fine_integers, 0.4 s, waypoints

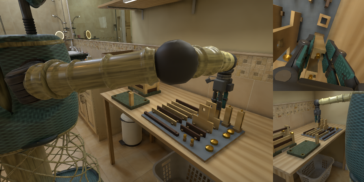R 917 -283 111, 0 0 -100, 96 27 0, 28. Base. Camera 283 -859 491, 27 89 -36, 95 -30 -3
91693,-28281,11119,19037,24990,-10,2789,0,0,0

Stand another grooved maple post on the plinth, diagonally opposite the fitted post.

91665,-28327,11617,19037,24981,-12,0,6,0,-2
